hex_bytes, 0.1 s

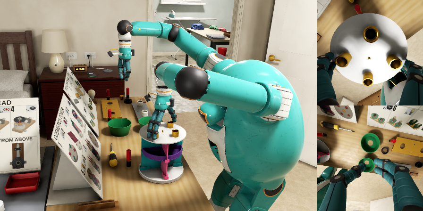R -150 424 1441, 0 100 -1, -44 0 90, 18, tips 0 -18 145, 12 17 146, -12 17 147. L 37 527 1087, 3 100 0, 53 -2 85, 126, tips 0 87 138, 12 -86 139, -12 -86 139. Base. Camera 1524, 1 37 93, 100 -3 0

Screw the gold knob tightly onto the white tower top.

800800800800800800DB78008008008008008008008008007FF8017DA800800800000800800800800800800800800800800800800
